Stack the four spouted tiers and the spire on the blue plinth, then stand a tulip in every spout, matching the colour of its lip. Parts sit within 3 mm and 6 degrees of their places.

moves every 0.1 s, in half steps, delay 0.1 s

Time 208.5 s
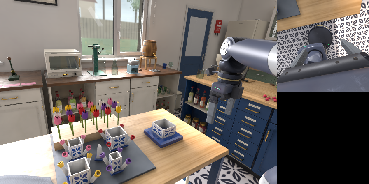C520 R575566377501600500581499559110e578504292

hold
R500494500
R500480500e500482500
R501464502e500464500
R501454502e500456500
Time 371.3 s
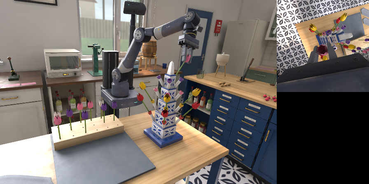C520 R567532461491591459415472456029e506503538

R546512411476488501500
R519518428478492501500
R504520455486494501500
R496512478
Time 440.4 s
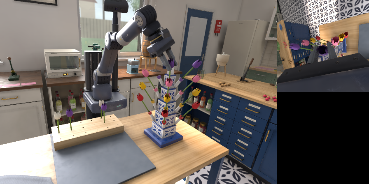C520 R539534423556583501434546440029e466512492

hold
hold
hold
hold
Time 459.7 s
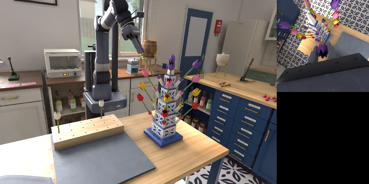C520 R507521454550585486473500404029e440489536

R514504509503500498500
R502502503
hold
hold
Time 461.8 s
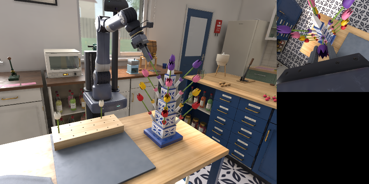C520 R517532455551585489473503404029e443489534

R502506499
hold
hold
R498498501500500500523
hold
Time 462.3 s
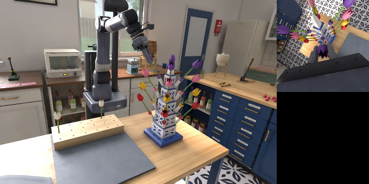C520 R518534455551585489473503404029e443490534

hold
hold
hold
hold
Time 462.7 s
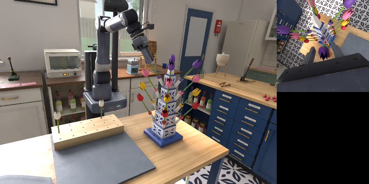C520 R518534455551585489473503404052e443490534

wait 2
R485484504
R472466506
R468456507
R472456506500502500500
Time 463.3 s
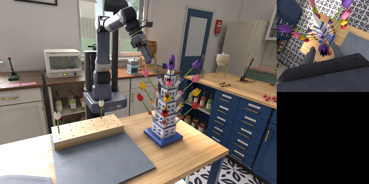C520 R515530456551585489473503404052e442489535

R494468499504510505500
R520482490507520510494
R551498484511534514500
R569504486513544518500
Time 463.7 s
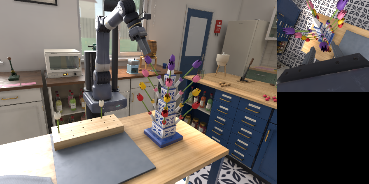C520 R514523455547587487465505406052e443490534

R579508486513548520500
R584512485512552519500
R582518483508550517500
R570518483505544514500
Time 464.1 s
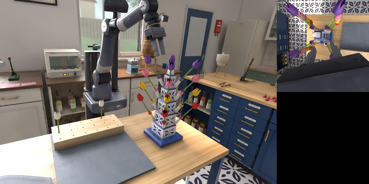C520 R531525452528594482433505426046e459495522

R551520484503534510500
R527520490500522507500
R510512497500510503500
hold
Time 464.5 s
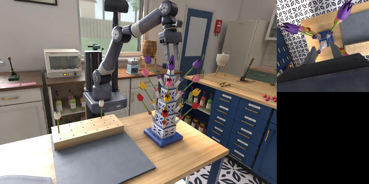C520 R543530449514597478416500446046e474504513

hold
hold
R497498500
hold
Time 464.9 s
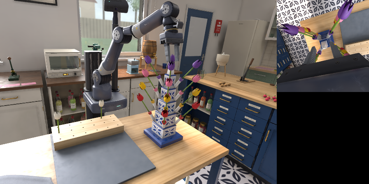C520 R544530449514597478415500447046e475505513

R496506501
R496520501
R496534501
R496546501
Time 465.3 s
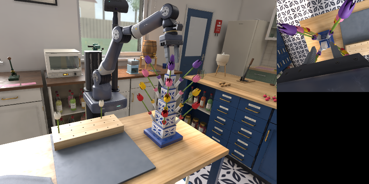C520 R543533449514597478415500447046e474504513

R496546501
R497534500
R498520501
hold
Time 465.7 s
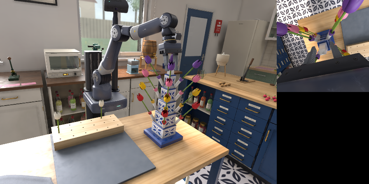C520 R543542449514597478415500447046e472502515

hold
hold
R496498501500500500463
hold
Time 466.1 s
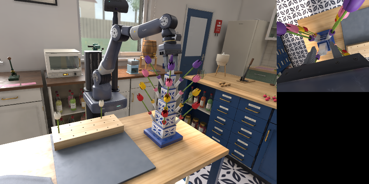C520 R544543449514597478416500446045e472502516

hold
hold
hold
hold
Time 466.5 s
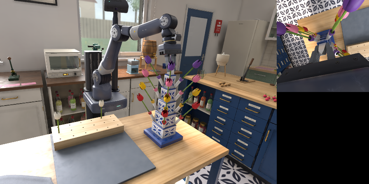C520 R543543449514597478416500447022e471502516

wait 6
R498494501
hold
R498496504
R498496507
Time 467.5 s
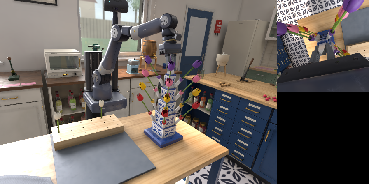C520 R543542449514597478416500447022e472502515

R498496507
hold
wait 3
R497498500
hold
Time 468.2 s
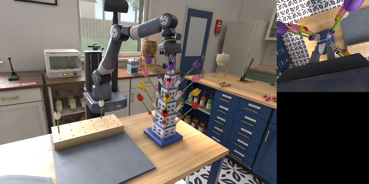C520 R544542450514597478415500447022e471501516

R496502498
R497504500
hold
hold
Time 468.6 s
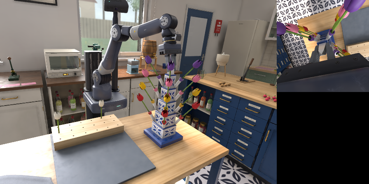C520 R543543449514597478416500447022e471501516

R496498501500500500516
hold
hold
hold
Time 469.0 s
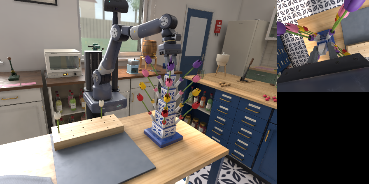C520 R543543449514597478416500447036e471501516

hold
hold
R498480501
R498460501
R497446500
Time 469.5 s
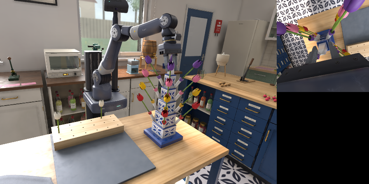C520 R543541449514597478415500447038e472502516

R496442501
R490448507
R482456516
R467454530
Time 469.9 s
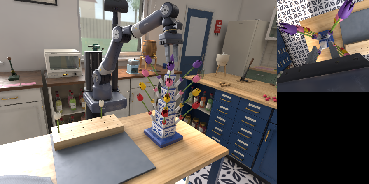C520 R543530450514597478415500447038e474504514

R458452537
R461460534
R472476523
R487490512
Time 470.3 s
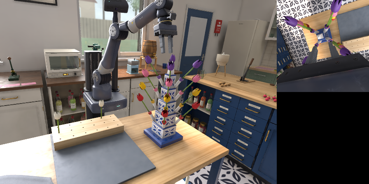C520 R536521456514597478415500447038e468499519

hold
hold
hold
hold
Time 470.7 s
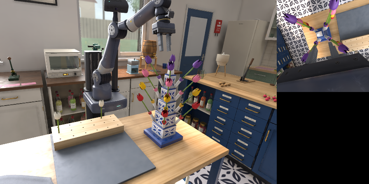C520 R534519458514597478415500447038e467498520

hold
hold
hold
R496498501
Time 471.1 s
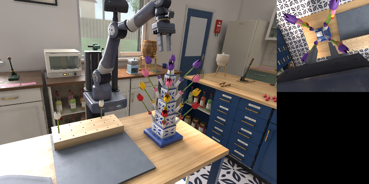C520 R534520458514597478415500447038e467498520

hold
hold
hold
hold
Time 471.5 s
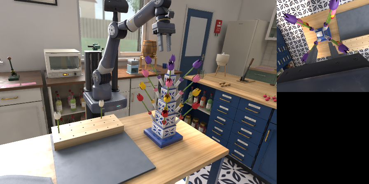C520 R534519458514597478415500447038e467498520

done
